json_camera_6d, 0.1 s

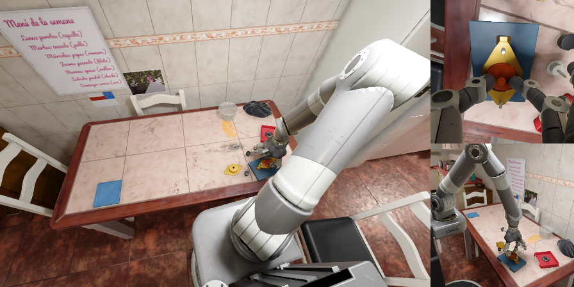R 292 91 938, 0 58 81, -38 -75 54, 20, tips 0 -23 175, 30 102 173, 0 20 178, -30 102 173. Base. Camera 903, 0 -58 -82
{"arm": {"position": [0.292, 0.091, 0.938], "rotation": [-0.925, 0.311, -0.219, -0.380, -0.753, 0.537], "gripper": 0.020, "thumb": [0.000, -0.023, 0.175], "index": [0.030, 0.102, 0.173], "middle": [0.000, 0.020, 0.178], "ring": [-0.030, 0.102, 0.173]}, "base": [0.000, 0.000, 0.000]}

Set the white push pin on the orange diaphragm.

{"arm": {"position": [0.290, 0.083, 0.931], "rotation": [-0.925, 0.311, -0.219, -0.380, -0.753, 0.537], "gripper": 0.023, "thumb": [0.000, -0.025, 0.175], "index": [0.030, 0.118, 0.163], "middle": [0.000, 0.023, 0.178], "ring": [-0.030, 0.118, 0.162]}, "base": [0.000, 0.000, 0.000]}
